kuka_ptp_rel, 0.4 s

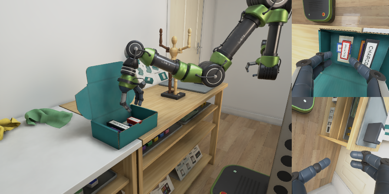R joints 79 -14 133 -2 -113 -100, 213 -467 99, 59 14 -79, 73 32 60, 42, tips 0 -30 129, 12 29 131, -12 29 130. L joints 43 28 86 -18 -95 -139, 475 601 118, 0 -25 -97, 3 97 -25, 40, tips 0 30 146, 12 -28 146, -12 -28 147. Torso joints 638. Base. Camera -63 1216 436, 57 -75 -32, -80 -60 -1

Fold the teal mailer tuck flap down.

R: PTP_REL {A1 -0.03, A2 0.23, A3 0.43, A4 0.00, A5 -0.65, A6 0.01}
R: GRIP(41.5)
L: PTP_REL {A1 0.01, A2 0.18, A3 0.32, A4 0.00, A5 -0.48, A6 -0.16}
SET_torso({t1 2.0})
